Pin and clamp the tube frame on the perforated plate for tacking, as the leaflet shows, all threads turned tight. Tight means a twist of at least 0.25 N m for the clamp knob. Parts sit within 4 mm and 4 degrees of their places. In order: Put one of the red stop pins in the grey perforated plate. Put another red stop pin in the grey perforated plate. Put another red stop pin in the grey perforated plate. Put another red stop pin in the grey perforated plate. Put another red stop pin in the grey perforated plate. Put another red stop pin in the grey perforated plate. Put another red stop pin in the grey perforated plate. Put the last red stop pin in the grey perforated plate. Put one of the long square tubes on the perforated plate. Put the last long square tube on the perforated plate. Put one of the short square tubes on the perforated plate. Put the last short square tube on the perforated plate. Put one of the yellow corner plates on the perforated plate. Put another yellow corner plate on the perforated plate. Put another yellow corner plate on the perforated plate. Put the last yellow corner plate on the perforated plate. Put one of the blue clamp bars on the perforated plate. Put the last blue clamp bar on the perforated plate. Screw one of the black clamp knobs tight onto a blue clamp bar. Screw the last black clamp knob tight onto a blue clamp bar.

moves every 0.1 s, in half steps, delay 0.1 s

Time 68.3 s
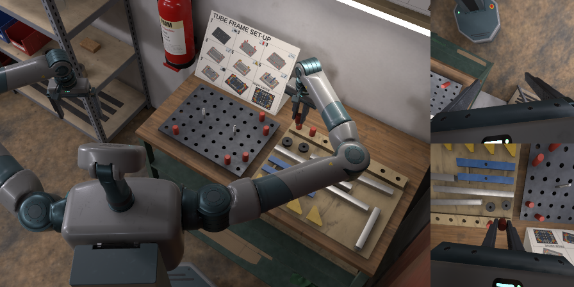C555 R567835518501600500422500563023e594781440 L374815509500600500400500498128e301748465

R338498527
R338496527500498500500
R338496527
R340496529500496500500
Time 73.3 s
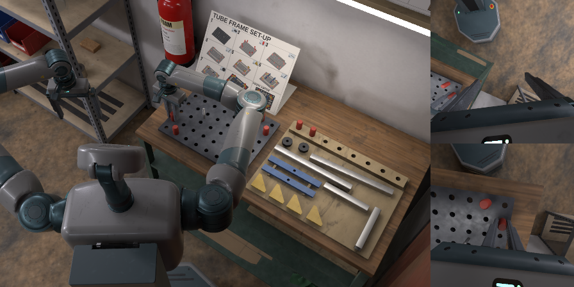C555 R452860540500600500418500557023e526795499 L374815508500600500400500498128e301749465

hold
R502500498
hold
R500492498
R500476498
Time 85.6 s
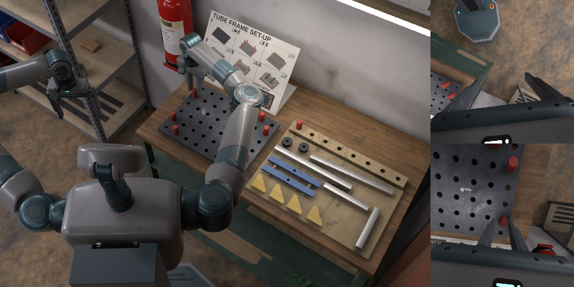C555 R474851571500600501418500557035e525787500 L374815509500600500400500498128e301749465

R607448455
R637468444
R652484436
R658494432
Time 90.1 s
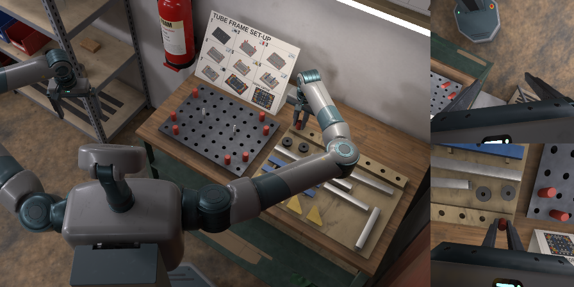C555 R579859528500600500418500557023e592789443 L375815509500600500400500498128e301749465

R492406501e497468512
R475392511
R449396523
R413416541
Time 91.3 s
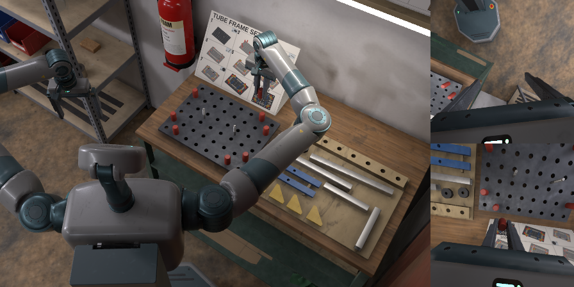C555 R534835552500600499418500557023e567782478 L374815509500600500400500498128e301749465

R355496573
R356502571
R358510569
R371532563
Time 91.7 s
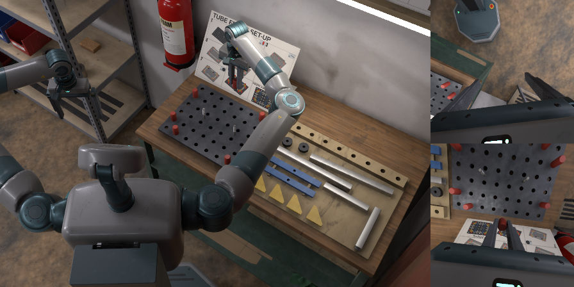C555 R509835565500600499418500557023e546782492 L374815509500600500400500498128e301749465

R390556555
R426578536
R458584520
R485570508
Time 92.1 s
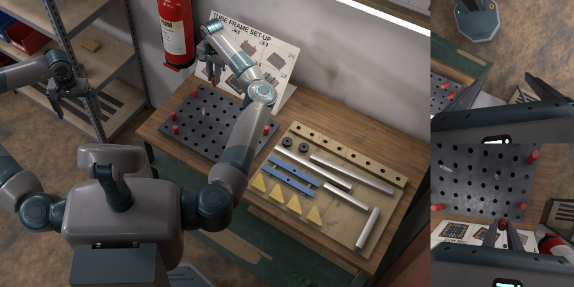C555 R491845574500600499418501557023e530786499 L374815509500600500400500498128e301749465

R498548500
R502522498
R502508496
hold
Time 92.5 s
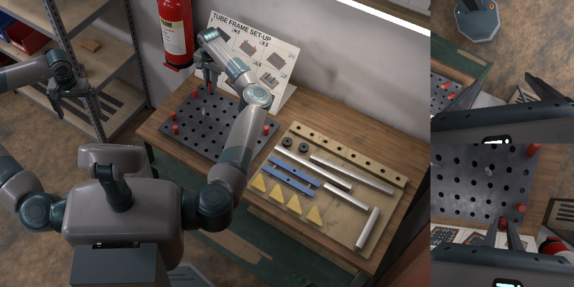C555 R490853574500600500418500557023e530790498 L374815508500600500400500498128e301749465

hold
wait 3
R502496496
R505496494
hold
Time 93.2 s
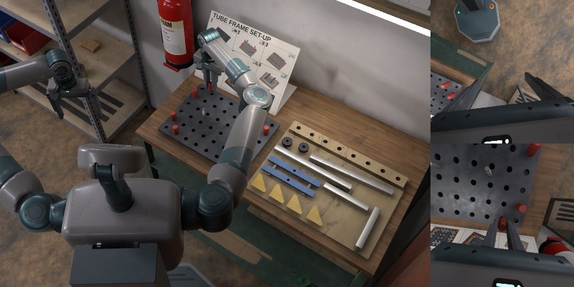C555 R490853574500600500418500557023e530790498 L374815509500600500400500498128e301749465

hold
hold
hold
R498498498
R498500498
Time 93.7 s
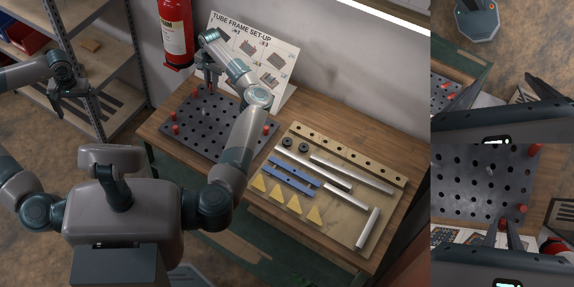C555 R491853574500600500418500557023e531790498 L374815509500600500400500498128e301749465

R498504498
R500508498
R500510498
R502512496
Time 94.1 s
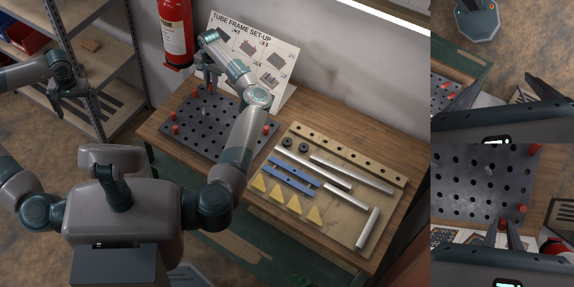C555 R490855574500600500418500557023e530790498 L374815509500600500400500498128e301749465

R502512496
R500512496
R500512498
R500512498
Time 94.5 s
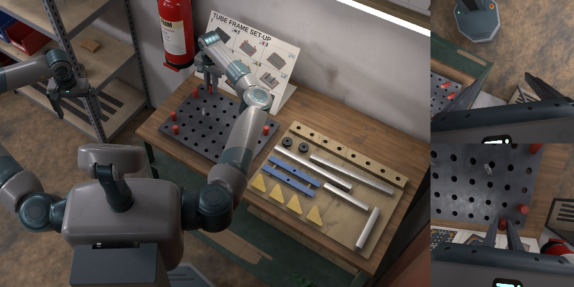C555 R490857574500600500418500557023e530792498 L374815509500600500400500498128e301749465

R500512498
R500510496
R500508496
hold
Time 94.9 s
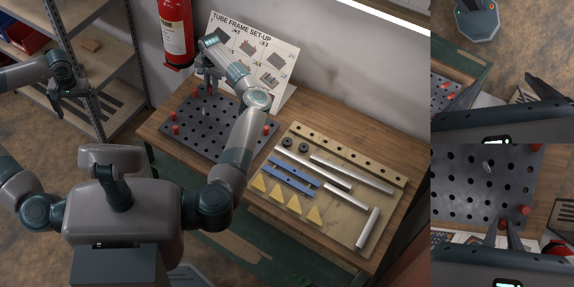C555 R490860574500600500418500557023e530793498 L374815509500600500400500498128e301749465

hold
hold
hold
R500500498500500500512
hold
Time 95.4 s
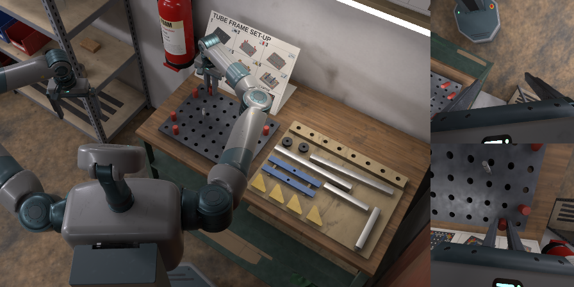C555 R490860574500600500418500557035e530793498 L374815509500600500400500498128e301749465

hold
hold
R502488496
R502472496
R504448496500502500500
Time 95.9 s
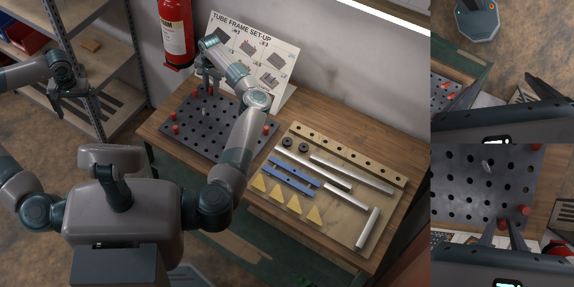C555 R490860574500600500418500557035e530792498 L374815509500600500400500498128e301749465

R507426493500506500500
R524420478500512500506
R553428455500520500500
R584448430500528500500
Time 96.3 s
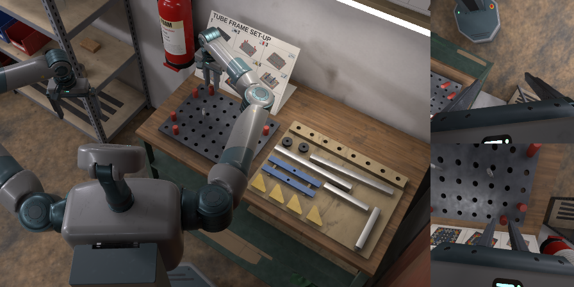C555 R493848573500600500420500560041e536787496 L374815509500600500400500498128e301749465

R612468411500534502500
R625484401498540502500
R632496395498544502500
R632500393498548500500
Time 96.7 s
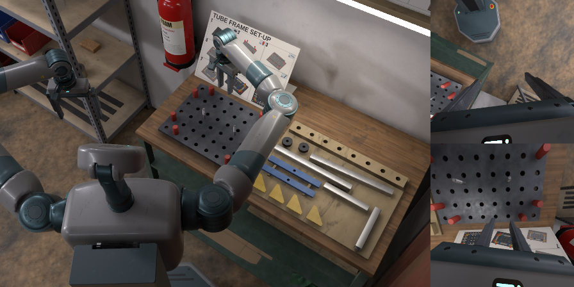C555 R511843558500600501434499575041e558787484 L374815508500600500400500498128e301749465

R632502393498550500500
R632502391498552500500e610500389
R632502391498552502500e600492388
R632502391498552502500e593492381
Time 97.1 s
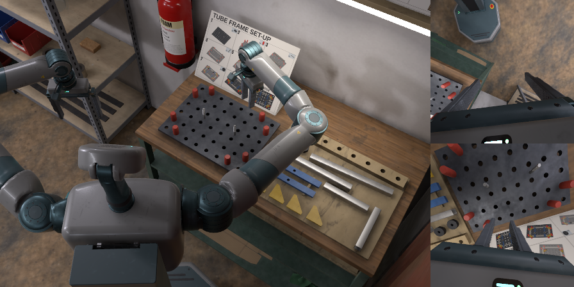C555 R533843541500600501459499591041e579787465 L374815509500600500400500498128e301749465

R632502393498552502500
R630500393498552500500
R630500395498554500500
R630500395498552500500
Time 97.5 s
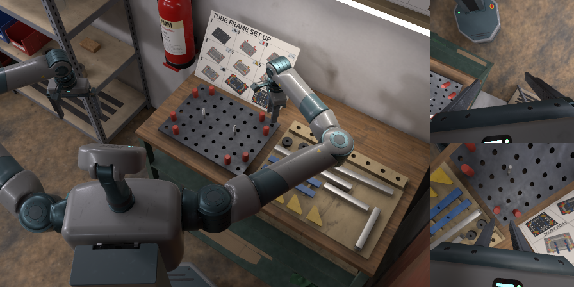C555 R556844523500600501488499599041e593785443 L374815508500600500400500498128e301749465

R630500395498552500500
R630500395500550500500
R630500395500548500500
R630500395500546500500
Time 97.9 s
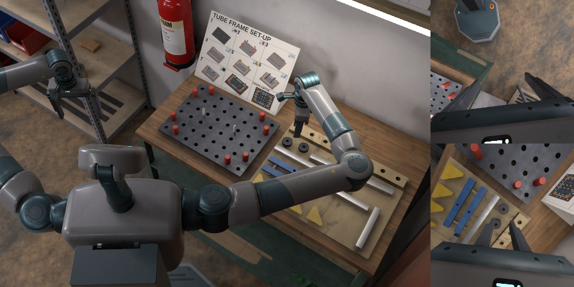C555 R578844506500600500519500598041e600783420 L375815508500600500400500498128e301749465

R628498397498542500500
R619498402498538500500
R603498416500532498500
R579498434500524498500
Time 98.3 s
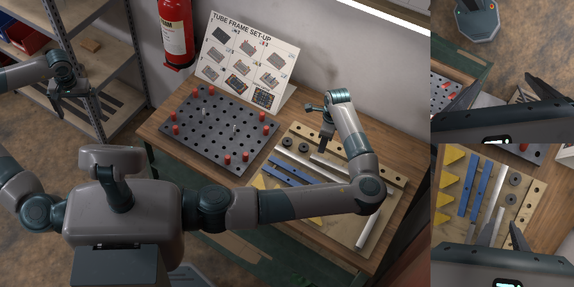C555 R600845489499600500542500591041e603779402 L375815508500600500400500498128e301749465

R551498455500514498500
R527498475500508500500
R511498489
hold
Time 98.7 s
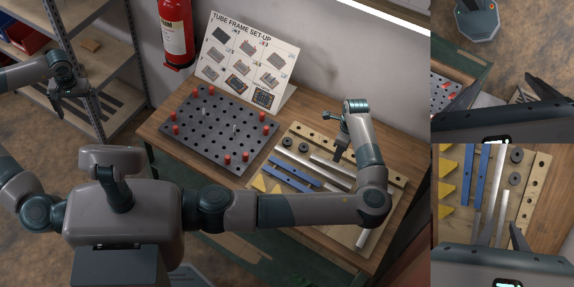C555 R609845482500600501550500586041e603777396 L374815508500600500400500498128e301749465

hold
hold
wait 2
R496498498
R494498499
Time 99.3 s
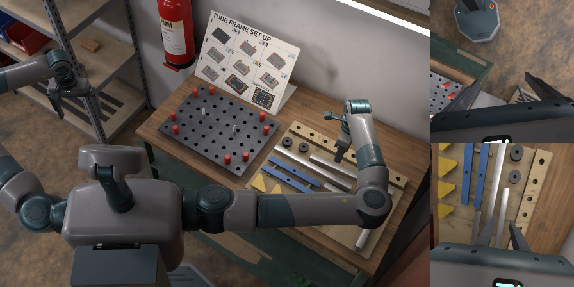C555 R609845481500600500551500586041e603777396 L375815509500600500400500498128e301749465

hold
hold
hold
hold
R513496489
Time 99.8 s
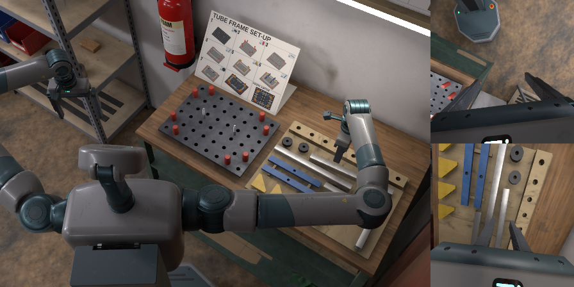C555 R609845482500600500551500586041e603777396 L375815509500600500400500498128e301749465

R530498479
R554510466
R567526459e500500478
R560552462e500502482
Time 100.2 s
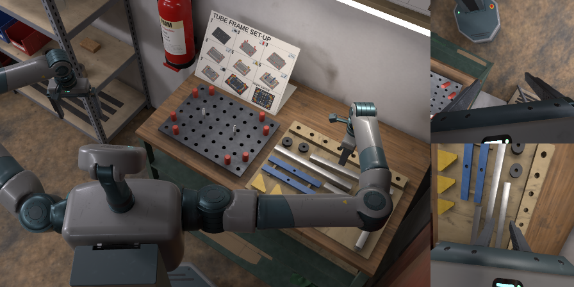C555 R616847477499600500551500586041e603777393 L374815508500600500400500498128e301749465

R543568472500500498500e501506494
R522564484
R509546493
R500524498
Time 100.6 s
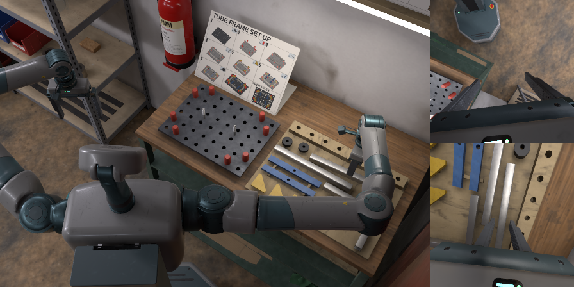C555 R622858474500600500551500586041e603777392 L375815509500600500400500498128e301749465

hold
hold
hold
R498510498
R498522498
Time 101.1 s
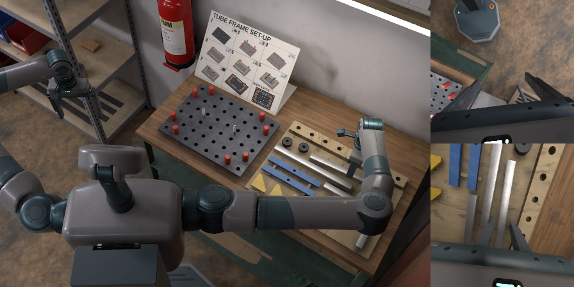C555 R622859474500600500551500586041e603777392 L375815508500600500400500498128e301749465

R498534498
R498538498
R498532498
R498520498
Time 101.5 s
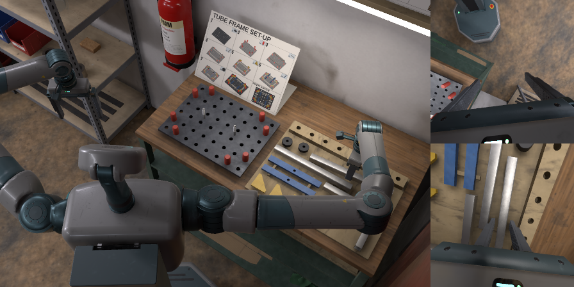C555 R622865474500600500551500586041e603778393 L375815509500600500400500498128e301749465

R498508498
R498502498500500500460
hold
hold
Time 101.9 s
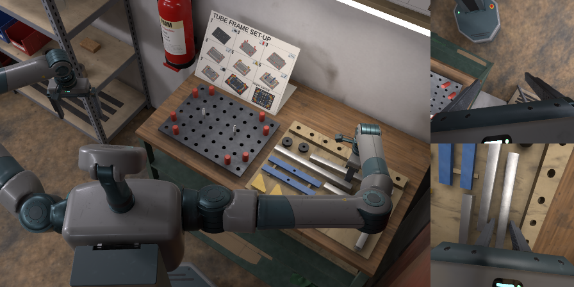C555 R622867474500600500551500586024e603778394 L375815508500600500400500498128e301749465

hold
R498494498
R498480498
R498460500
R496424502
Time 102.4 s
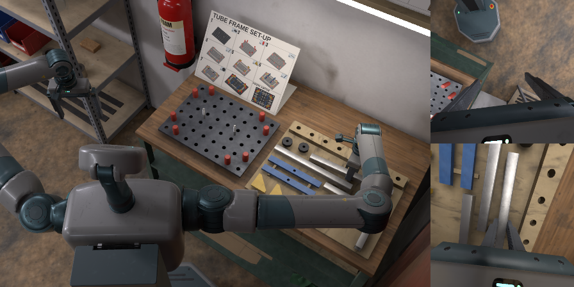C555 R622865474500600500551500586025e603778393 L375815509500600500400500498128e301749465

R487396507
R464380520
R435388539500502500500
R405414562
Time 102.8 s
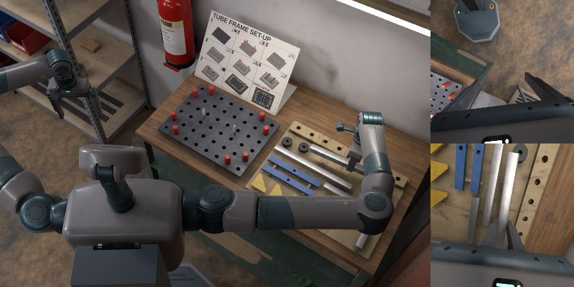C555 R617848477500600500551500586025e603777393 L375815508500600500400500498128e301749465

R383444578500502500500
R368470589500502500500
R364486590
R362492590502502502500
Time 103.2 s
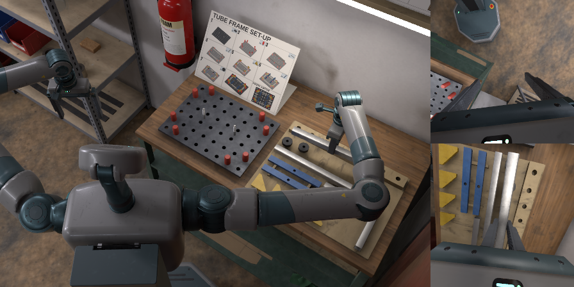C555 R597842491501600500553500585025e602780407 L375815509500600500400500498128e301749465

R362494590502502502500e482520615 Le502500502
R362494590e475516622
R362494592500502500500
R362494590500502500500
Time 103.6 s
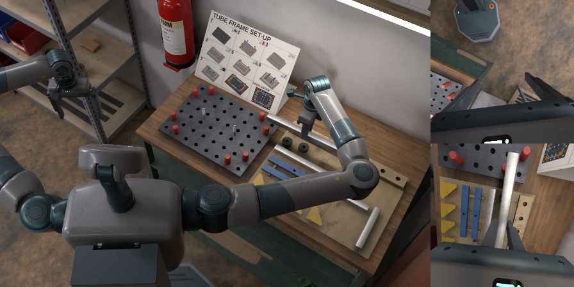C555 R574842507500600500554500584025e599783426 L375815509500600500400500498128e301749465

R362494590
R362494590502502500500
R362494590502502500500
R362494590e424510629
